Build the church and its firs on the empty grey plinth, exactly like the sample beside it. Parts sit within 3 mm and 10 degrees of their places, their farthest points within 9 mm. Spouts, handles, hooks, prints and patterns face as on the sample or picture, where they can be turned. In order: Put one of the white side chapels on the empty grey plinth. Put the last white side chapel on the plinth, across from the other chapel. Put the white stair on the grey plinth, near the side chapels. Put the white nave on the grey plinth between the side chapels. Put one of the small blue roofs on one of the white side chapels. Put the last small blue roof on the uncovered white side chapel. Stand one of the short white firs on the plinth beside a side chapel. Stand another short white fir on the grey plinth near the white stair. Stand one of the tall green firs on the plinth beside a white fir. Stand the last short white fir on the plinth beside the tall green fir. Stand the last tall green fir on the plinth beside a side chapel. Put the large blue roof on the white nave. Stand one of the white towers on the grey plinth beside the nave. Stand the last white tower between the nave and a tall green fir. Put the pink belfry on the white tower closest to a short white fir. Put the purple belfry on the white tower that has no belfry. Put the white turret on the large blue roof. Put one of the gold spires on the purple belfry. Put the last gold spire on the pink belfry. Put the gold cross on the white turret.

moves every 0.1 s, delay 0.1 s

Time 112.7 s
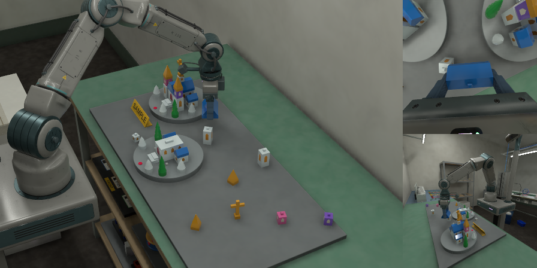C538 R505782651500600501505499600079e430682626

R481491478500518500500
R480492477500518500500
R480493476500518500500
R480495476500518501500
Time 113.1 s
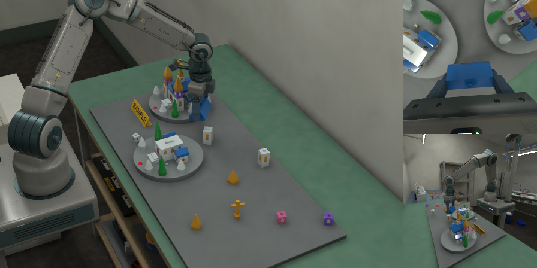C538 R497778642500600501532499595079e422675623

R480496476500518501500e484496503
R480496476500518500500
R480496476500518500500
R480496475500519500500
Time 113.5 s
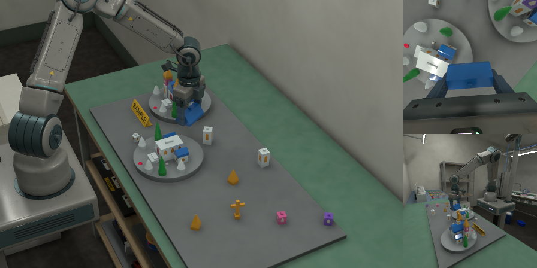C538 R489776633500600501557499582079e415669620

R480498475500519500500
R479500476500518500500
R480503477500518500500
R481508478500518500500
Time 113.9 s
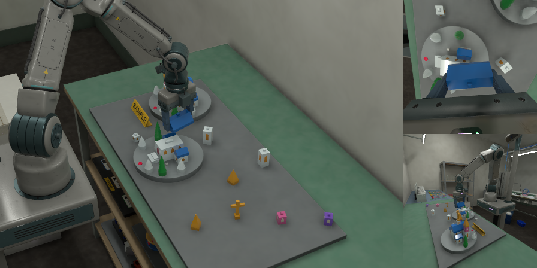C538 R480775622500600501577499563079e409664616

R486513483500514500500
R492516490500509501500e500512517
R497513495e502513517
R499507498499501500500
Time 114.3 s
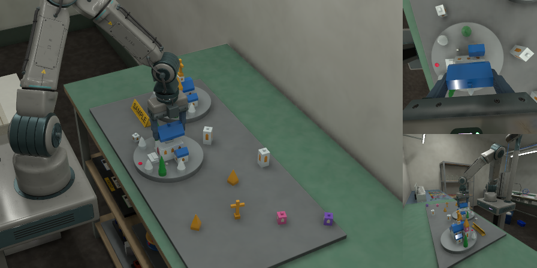C538 R474780616500600501589500546079e407664617

hold
hold
R500500499501500500500
hold
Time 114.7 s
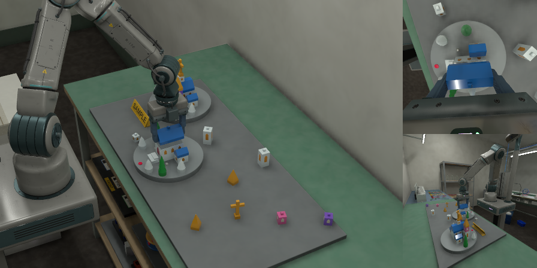C538 R474782616500600500589500545079e407665618

R499500498
R499502498
R499505498
R500507498
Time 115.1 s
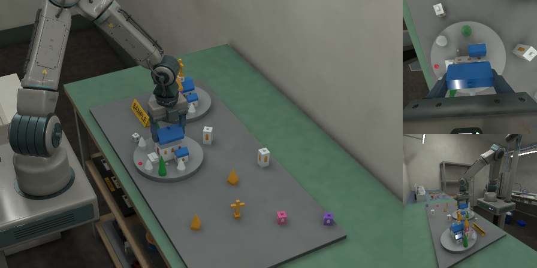C538 R474782616500600501590500545079e408665618

R500507499501500500500
R500507499
R500508498
R500508498
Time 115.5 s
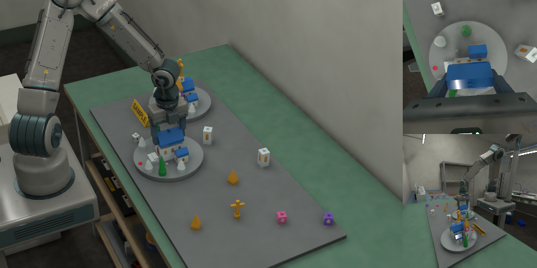C538 R474785616500600502590500545079e410666618

R499509499
R499510499
R499509499
hold
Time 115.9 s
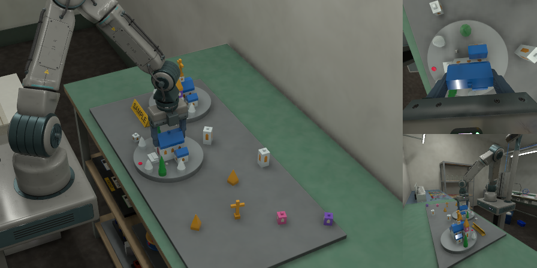C538 R474786616500600502590499544079e411667619

hold
R499510499
R499512499
R499512499
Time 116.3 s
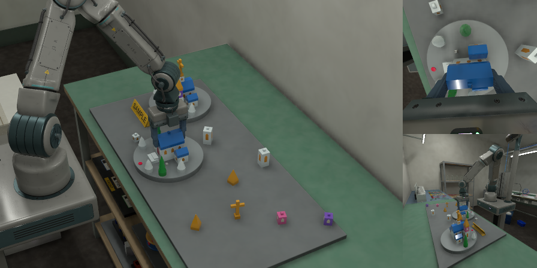C538 R474786616500600502590499544079e411667619

R499513499500500500500
hold
hold
R499507499
R499503499500500500510
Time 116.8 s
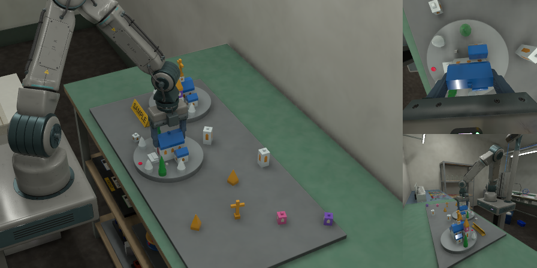C538 R474786616500600501590499544079e411667619

R499501499501500500508
hold
hold
hold
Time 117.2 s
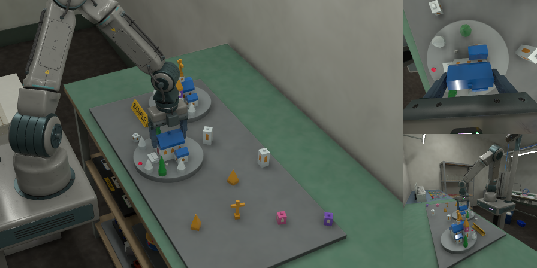C538 R474786616500600502590499544087e411667619

hold
hold
hold
R499491498
R500481498
